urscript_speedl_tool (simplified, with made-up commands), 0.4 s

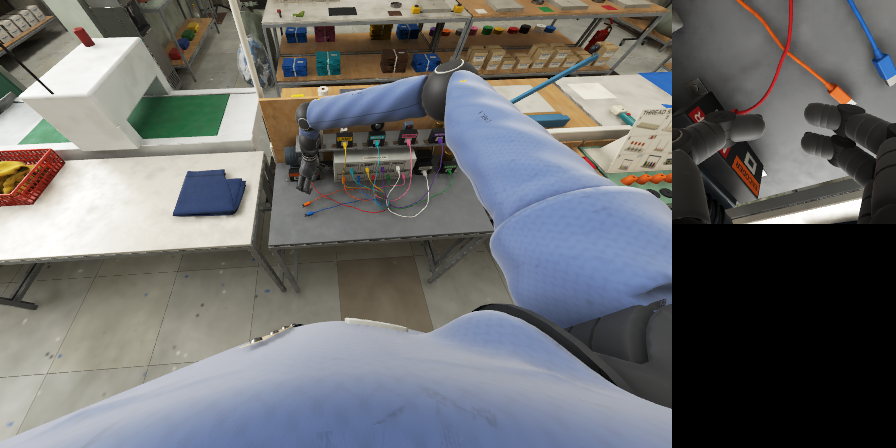R -123 810 708, -9 100 5, -39 1 -92, 33, tips 0 -29 159, 15 27 160, -15 27 160. Base. Camera 878, 0 85 52, 100 0 0

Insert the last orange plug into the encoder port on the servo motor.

speedl(in_tool([0.012, 0.039, 0.000, -0.06, -0.03, -0.72]), a=5)
rq_move(199)
set_thumb([0.000, 0.000, 0.000])
set_index([0.000, 0.000, 0.000])
set_middle([0.000, 0.000, 0.000])
set_base([0.000, 0.000, 0.000])
